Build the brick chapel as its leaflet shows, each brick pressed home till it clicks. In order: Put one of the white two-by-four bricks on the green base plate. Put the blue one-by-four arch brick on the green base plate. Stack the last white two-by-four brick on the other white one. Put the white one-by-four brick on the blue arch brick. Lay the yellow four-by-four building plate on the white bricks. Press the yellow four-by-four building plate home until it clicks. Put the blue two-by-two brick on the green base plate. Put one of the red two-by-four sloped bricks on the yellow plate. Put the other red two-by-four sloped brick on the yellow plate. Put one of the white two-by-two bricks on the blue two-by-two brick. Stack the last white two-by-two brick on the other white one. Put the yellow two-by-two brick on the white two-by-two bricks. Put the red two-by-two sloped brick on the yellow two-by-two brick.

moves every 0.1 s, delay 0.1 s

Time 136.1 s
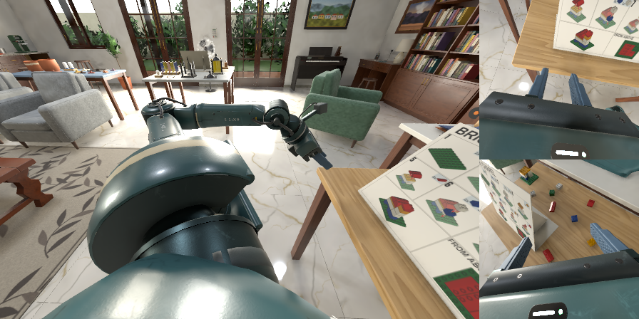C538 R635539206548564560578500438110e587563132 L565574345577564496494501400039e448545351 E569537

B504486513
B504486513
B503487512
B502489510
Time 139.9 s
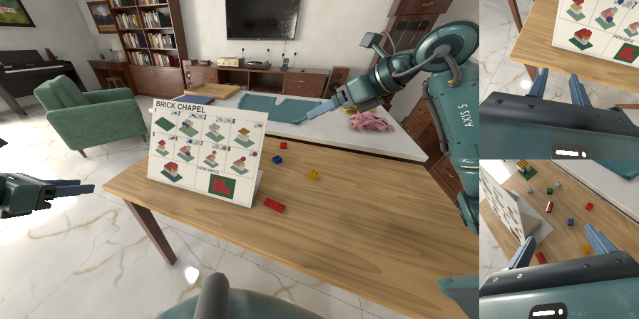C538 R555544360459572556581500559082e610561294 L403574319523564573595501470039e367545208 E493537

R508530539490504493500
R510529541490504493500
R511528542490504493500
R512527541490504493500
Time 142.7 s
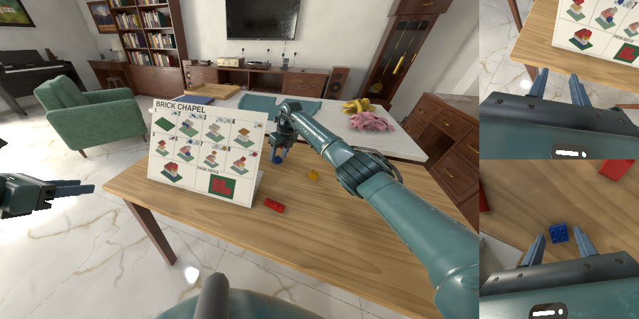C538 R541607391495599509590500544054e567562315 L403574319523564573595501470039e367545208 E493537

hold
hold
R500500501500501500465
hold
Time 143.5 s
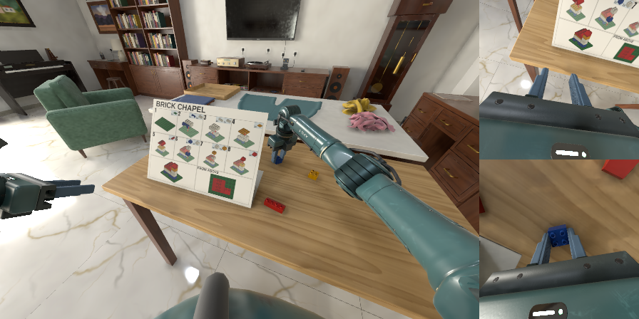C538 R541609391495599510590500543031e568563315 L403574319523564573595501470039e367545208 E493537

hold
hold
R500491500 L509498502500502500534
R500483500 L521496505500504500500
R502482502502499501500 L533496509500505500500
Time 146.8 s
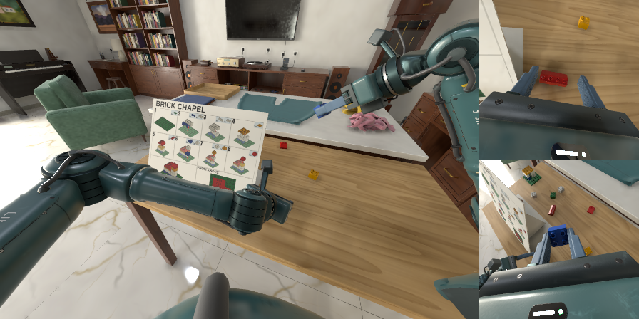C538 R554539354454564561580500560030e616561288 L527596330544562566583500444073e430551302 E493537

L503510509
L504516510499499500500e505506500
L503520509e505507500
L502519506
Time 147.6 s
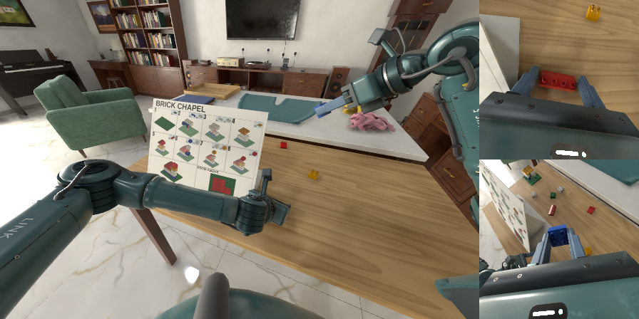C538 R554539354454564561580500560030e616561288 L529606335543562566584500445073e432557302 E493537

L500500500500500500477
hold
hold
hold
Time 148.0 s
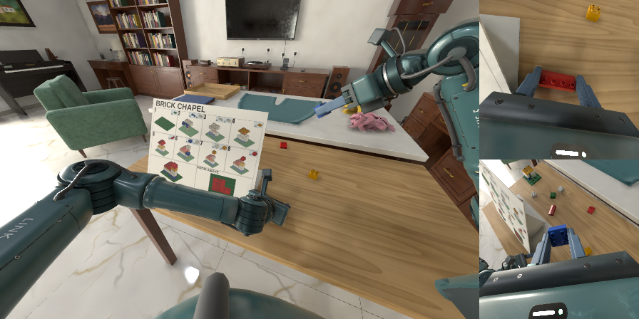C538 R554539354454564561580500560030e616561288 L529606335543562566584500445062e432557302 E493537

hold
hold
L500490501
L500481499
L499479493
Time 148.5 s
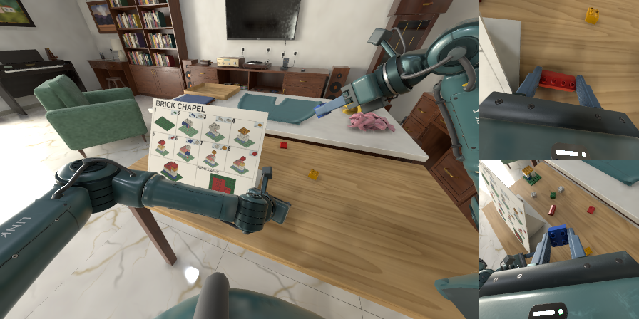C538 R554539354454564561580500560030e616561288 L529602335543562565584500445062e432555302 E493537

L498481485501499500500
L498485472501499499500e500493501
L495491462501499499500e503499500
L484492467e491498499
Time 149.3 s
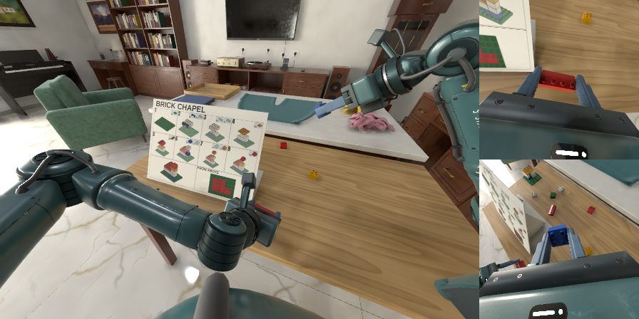C538 R554539354454564561580500560030e616561288 L511591317541560569586500450062e417549299 E493537

L447486513499497500500e443485474
L448486514499497500500e445484469
L449486515500496500500e450485464
L449486515500497500500e454487459
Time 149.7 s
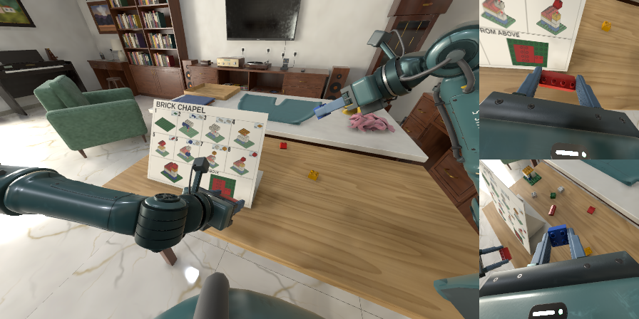C538 R554540354454564561580500560030e616562287 L487585323537560571589499454062e393543285 E493537

L449486514499498501500e457487455
L449486513499498501500e461488452
L448486513499498500500e466490449
L448487511e473494449
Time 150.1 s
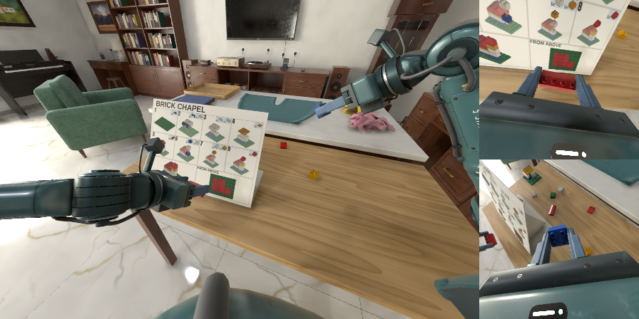C538 R554539354454564561580500560030e616561288 L465578328535562571590499457062e375537264 E493537

L447487510499499501500
L447487508499501501500
L449490506499502501500
L450496504499502501500
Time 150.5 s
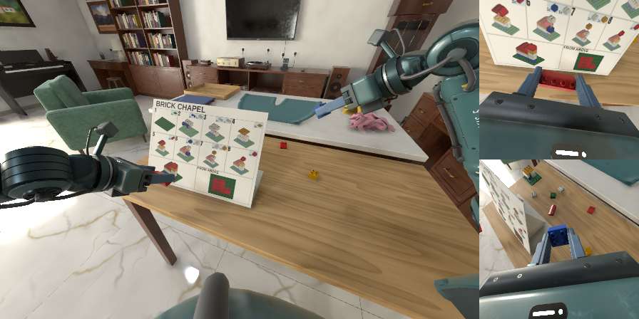C538 R554539354454564561580500560030e616561288 L441573331535563569590499456062e367538242 E493537

L457503503499502502500
L470512502
L485517501
L495512500
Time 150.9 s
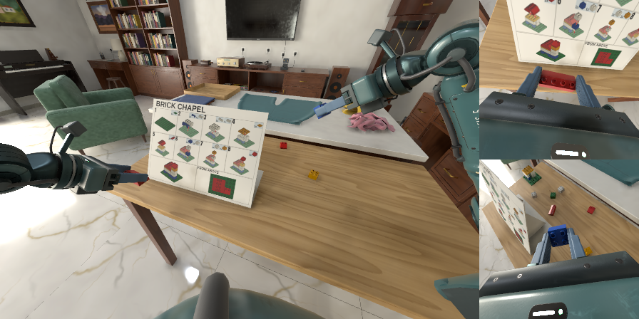C538 R554539354454564561580500560030e616561288 L427577332535564568589500454062e366541233 E493537

L499504500500501500500
hold
hold
hold
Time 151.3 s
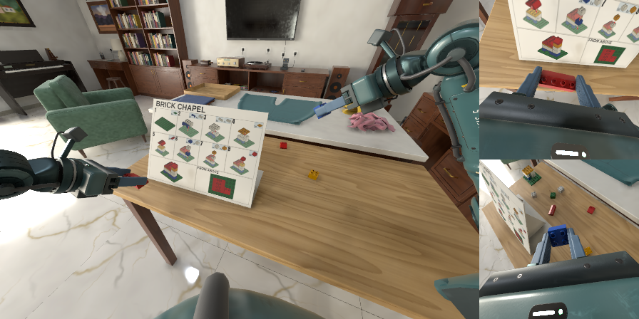C538 R554539354454564561580500560030e616561288 L427578332536564568589500454062e366541233 E493537

hold
B500502499
B500503497
B500505496
B499506495
B499507495
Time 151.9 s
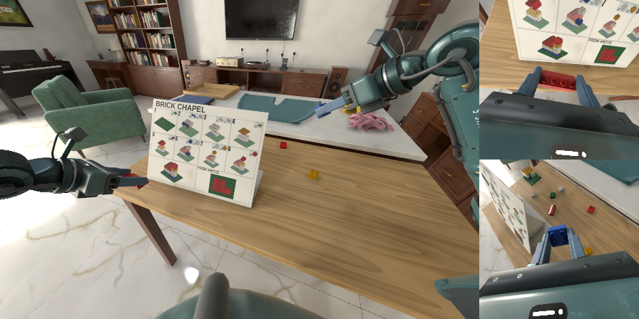C538 R554539354454564561580500560030e615561287 L427578332536564568589500453062e365541233 E493537

B500508494
B500510492
B499511491
B499512491
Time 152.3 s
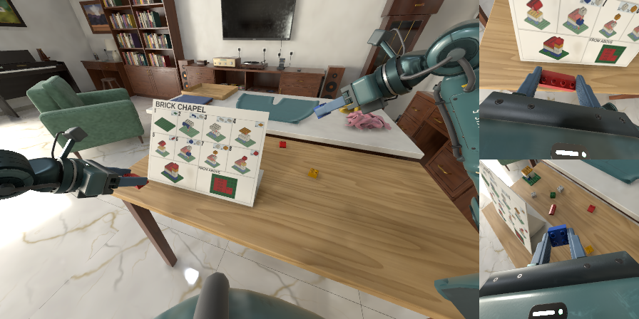C538 R554539354454564561580500560030e615561287 L427578332536564568589500453062e365541233 E493537

B499513490
B499515488
B499516487
B499517487
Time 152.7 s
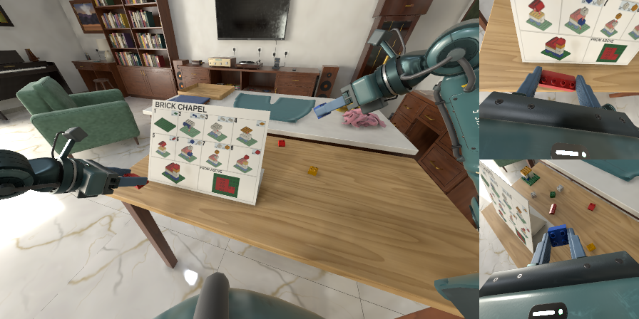C538 R554539354454564561580500560030e615561287 L427578332536564568589500453062e365541233 E493537

B499518486
B499520485
B499521484
B499522483
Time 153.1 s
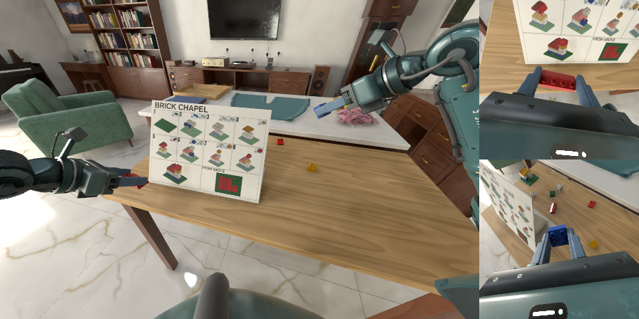C538 R554539354454564561580500560030e615561287 L427578332536564568589500454062e364541234 E493537

B499523482
B499524481
B499525480
B499526479
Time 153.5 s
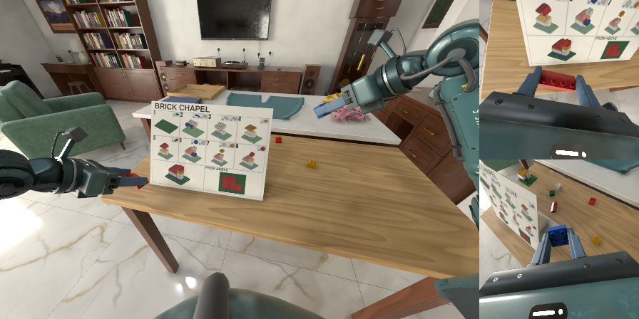C538 R554539354454564561580500560030e615561286 L427578332536564568589500453062e364541234 E493537

B499527479
B499528479
B499529478
B499530476
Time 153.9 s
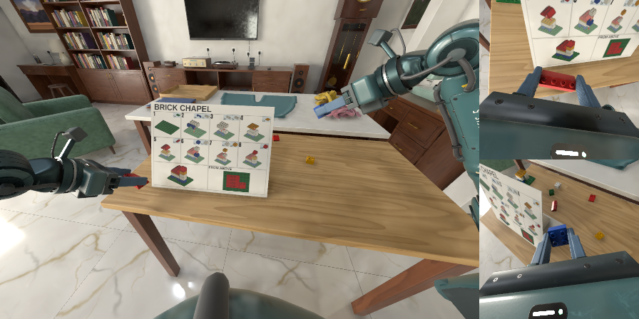C538 R554539354454564561580500560030e615561286 L427578332536564568589500453062e364541234 E493537

B498531475
B498531476
B499532475
B499533474
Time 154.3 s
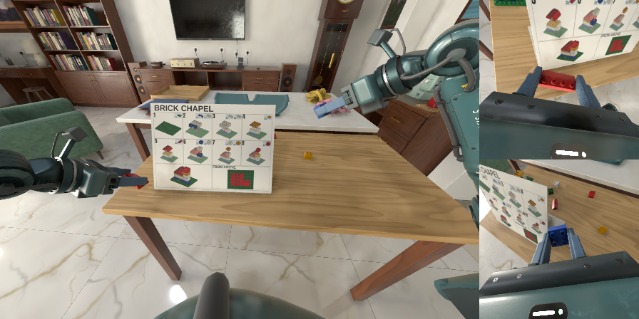C538 R554539354454564561580500560030e615561286 L427578332536564568589500453062e364541234 E493537

B499534473
B498535473
B498535473
B499536472
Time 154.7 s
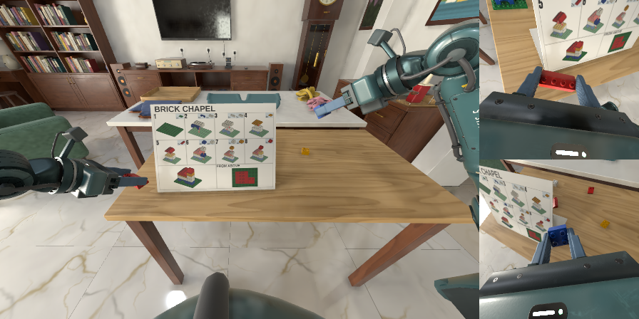C538 R554539354454564561580500560030e614561286 L427578332536564568589500453062e364541234 E493537

B499536471
B499537471
B498538471
B498539470
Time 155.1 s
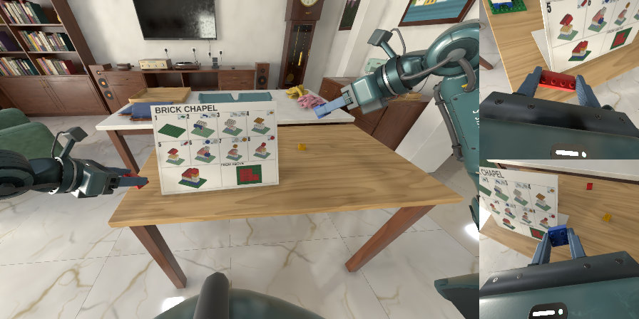C538 R554539354454564561580500560030e614561286 L427578332536564568589500453062e363541234 E493537

B499538470
B499538470
B498539470
B498540469
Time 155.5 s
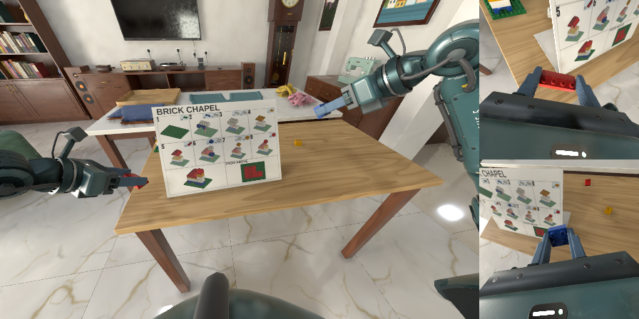C538 R554539354454564561580500560030e614561286 L427578332536564568589500453062e363541234 E493537

B499540469
B499540469
B499540468
B498540468
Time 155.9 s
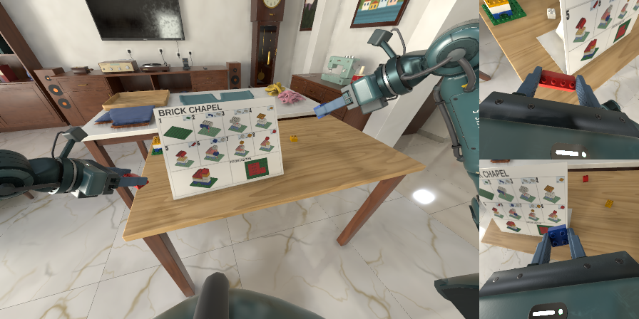C538 R554539354454564561580500560030e614561286 L427578332536564568589500453062e363541234 E493537

B498540469
B498541468
B499541468
B499541468
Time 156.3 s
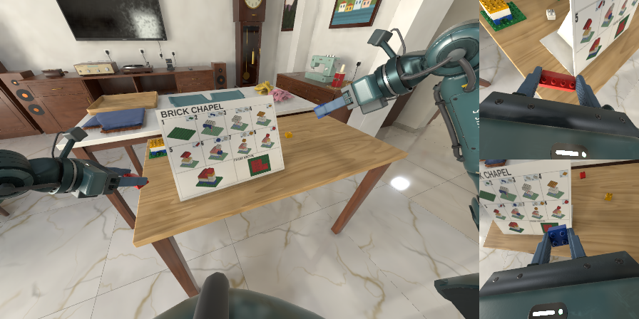C538 R554539354454564561580500560030e614561286 L427578332536564568589500454062e364541234 E493537

B499541468
B498540469
B498540469
B499540469
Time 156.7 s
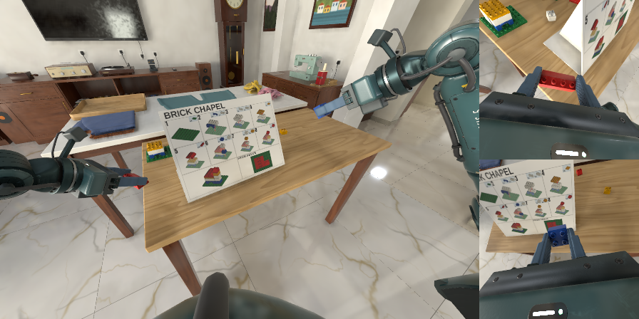C538 R554539354454564561580500560030e614561286 L427578332536564568589500453062e364541234 E493537

B499540468
B499539469
B498539470
B498539470
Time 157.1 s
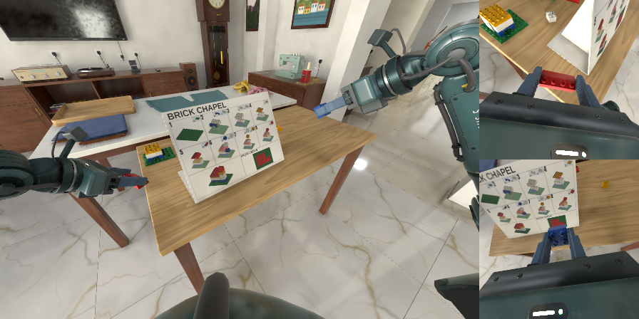C538 R554539354454564561580500560030e614561286 L427578332536564568589500453062e364541234 E493537

B498539470
B499538470
B499538470
B499537471
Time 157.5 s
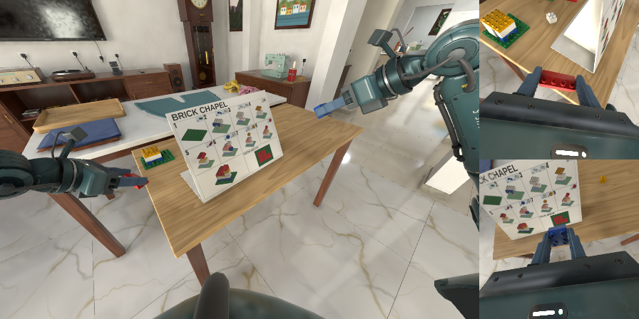C538 R554539354454564561580500560030e614561286 L427578332536564568589500453062e364541234 E493537

B498536472
B498535472
B499535472
B499535473
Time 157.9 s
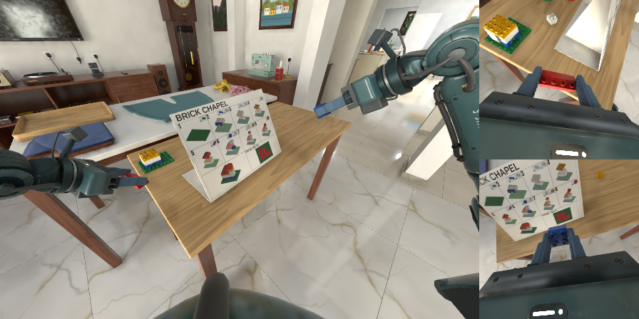C538 R554539354454564561580500560030e614561286 L427578332536564568589500453062e364541234 E493537

B499534474
B498533474
B498533474
B499531476
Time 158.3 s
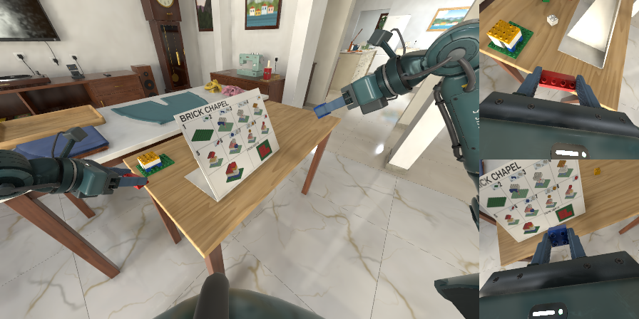C538 R554539354454564561580500560030e614561286 L427578332536564568589500453062e364541234 E493537

B499530477
B499529477
B499529477
B499528478
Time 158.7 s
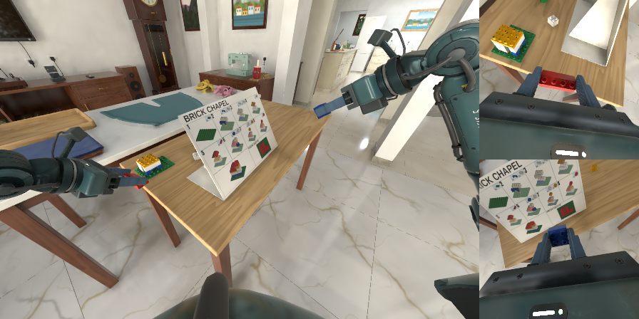C538 R554539354454564561580500560030e615561286 L427578332536564568589500453062e364541234 E493537

B498527479
B498526480
B499525481
B499524481
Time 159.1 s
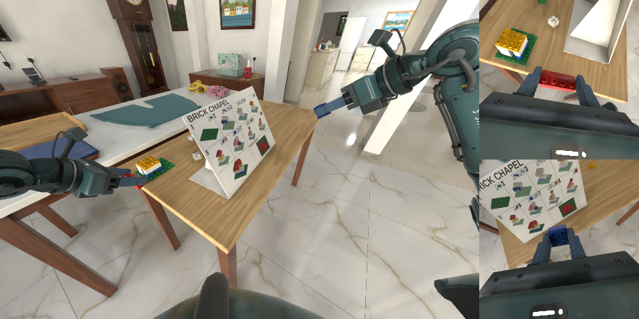C538 R554539354454564561580500560030e615561287 L427578332536564568589500453062e364541234 E493537

B499522482
B499521483
B499520484
B499519485
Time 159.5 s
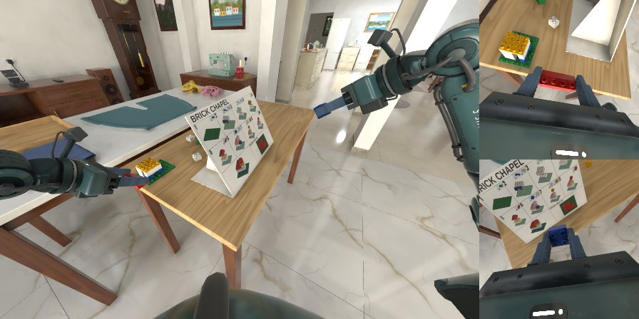C538 R554539354454564561580500560030e615561287 L427578332536564568589500453062e365541233 E493537

B499518486
B499518487
B499516488
B499514489
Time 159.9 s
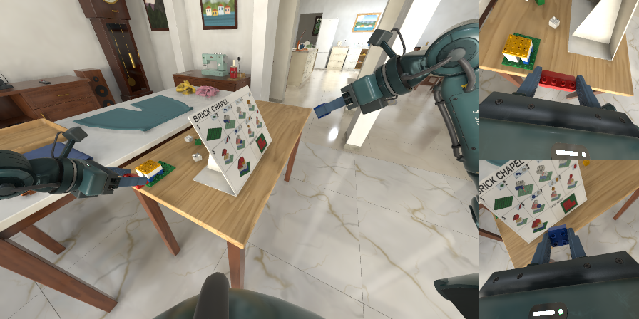C538 R554539354454564561580500560030e615561287 L427578332536564568589500453062e365541233 E493537

B499513490
B500512491
B500511491
B499510492
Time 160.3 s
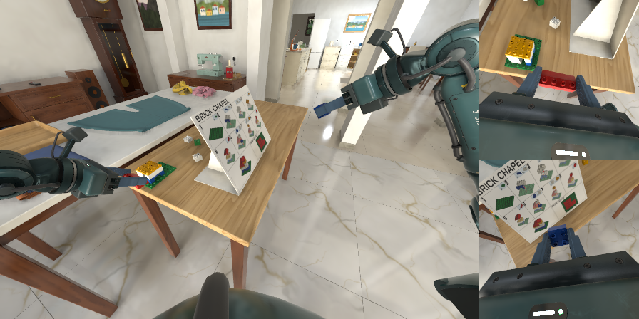C538 R554539354454564561580500560030e615561287 L427578332536564568589500453062e365541233 E493537

B499508494
B500507495
B500506495
B500504496
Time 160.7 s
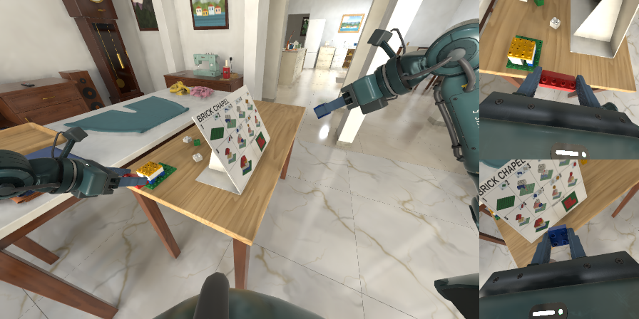C538 R554539354454564561580500560030e615561287 L427578332536564568589500453062e365541233 E493537

B500503498
hold
hold
hold
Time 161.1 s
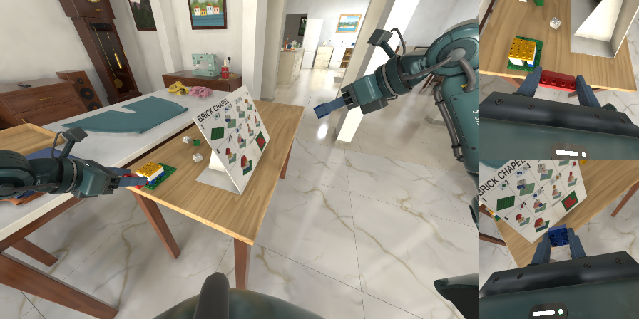C538 R554539354454564561580500560030e616561288 L427578332536564568589500453062e366541233 E493537

L498501507
L496502516500499500500
L494502527
L492503534501498500500
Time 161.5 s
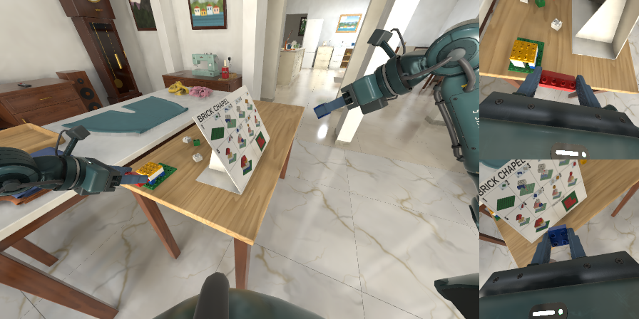C538 R554539354454564561580500560030e616561288 L426578337535564568589500454062e366540238 E493537

L490503540
L489504544501498500500
L489504544e511495533
L489505541500498500500e511498530
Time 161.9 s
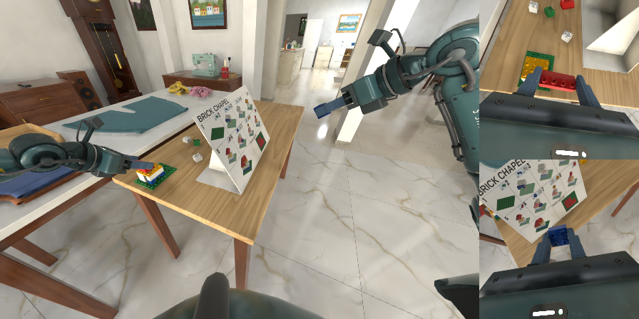C538 R554539354454564561580500560030e616561288 L422580355534564569590500456062e370539252 E493537

L491507534501498500500e510503525
L493514526501498500500e509504520
L496517515
L498516506
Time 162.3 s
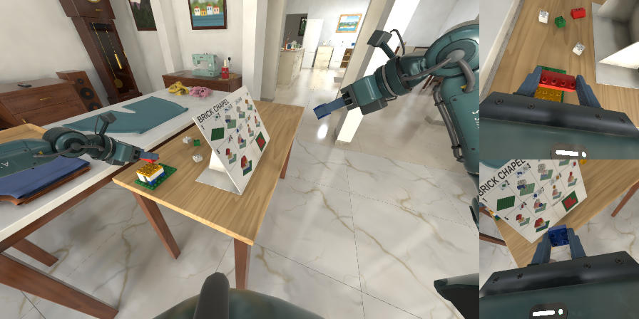C538 R554539354454564561580500560030e616561288 L418584369532563570591500458062e374541261 E493537

L499509501
hold
hold
L499504499
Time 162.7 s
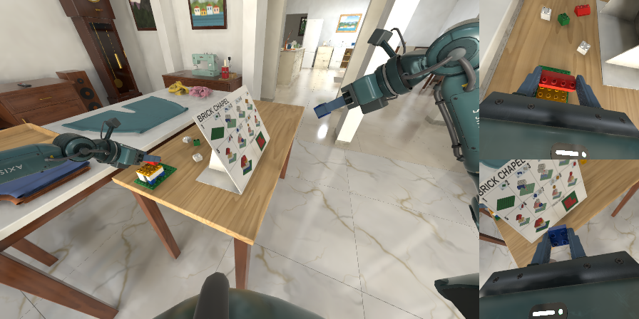C538 R554539354454564561580500560030e616561288 L418587370532563571591500458062e374541262 E493537

L497507499500499499500
L497509499
L498508499
L499506499
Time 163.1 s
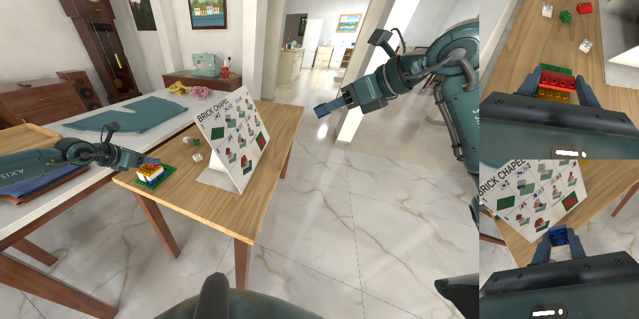C538 R554539354454564561580500560030e616561288 L417591369532563571591499459062e374543261 E493537

L500504500
L500503500
L500504500
L500507500499500501500
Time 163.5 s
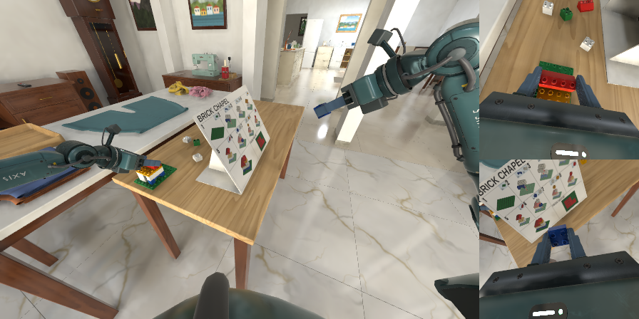C538 R554539354454564561580500560030e616561288 L416592369532563571591500459062e374543261 E493537

L500511500497500501500
L500516500
L500521499496500501500
L500523499495500501500
